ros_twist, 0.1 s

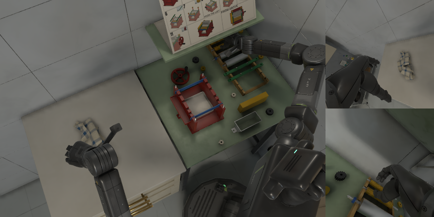R 430 -694 97, 31 -15 -94, 80 -49 34, 30, tips 15 24 124, 24 69 125, 7 70 125, -10 40 66, -21 39 59. L 596 152 387, 0 0 -100, -100 0 0, 96, tips 15 12 123, 21 -106 124, 4 -106 125, -13 -107 122, -28 -104 102. Base. Camera 236 255 1329, 21 -36 -91, -89 -45 -3

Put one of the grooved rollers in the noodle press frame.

right_twist: {linear: {x: -0.050, y: -0.115, z: -0.093}, angular: {x: 0.09, y: 0.39, z: -0.23}}
right_gripper: {position: 0.030}
right_thumb: {thumb_x: 0.000, thumb_y: 0.000, thumb_z: 0.000}
right_index: {index_x: 0.000, index_y: 0.000, index_z: 0.000}
right_middle: {middle_x: 0.000, middle_y: 0.000, middle_z: 0.000}
right_ring: {ring_x: 0.000, ring_y: 0.000, ring_z: 0.000}
right_little: {little_x: 0.000, little_y: 0.000, little_z: 0.000}
left_twist: {linear: {x: 0.000, y: 0.000, z: 0.000}, angular: {x: 0.00, y: 0.00, z: 0.00}}
left_gripper: {position: 0.096}
left_thumb: {thumb_x: 0.000, thumb_y: 0.000, thumb_z: 0.000}
left_index: {index_x: 0.000, index_y: 0.000, index_z: 0.000}
left_middle: {middle_x: 0.000, middle_y: 0.000, middle_z: 0.000}
left_ring: {ring_x: 0.000, ring_y: 0.000, ring_z: 0.000}
left_little: {little_x: 0.000, little_y: 0.000, little_z: 0.000}
cmd_vel: {linear: {x: 0.000, y: 0.000}, angular: {z: 0.00}}
